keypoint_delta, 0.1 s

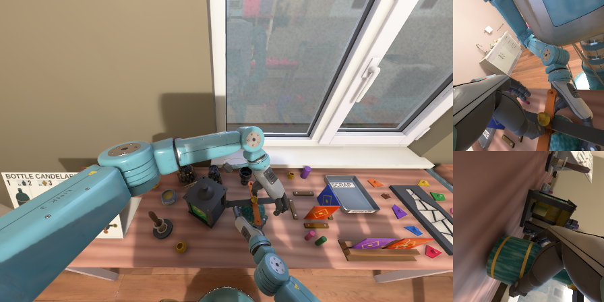R 99 581 260, 43 42 80, -88 -1 47, 86, tips 12 -6 124, 21 95 126, 4 95 125. L 124 455 237, -1 100 0, -73 0 68, 67, tips 13 -8 125, 21 -90 126, 4 -89 125. Base. Head 0 44. Camera 648, 0 69 72, 100 0 0

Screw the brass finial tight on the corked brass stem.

R500502500488502506515504492t504517502i501490501m500493500 L486503517513500487488499511t502491500i500511500m500512500
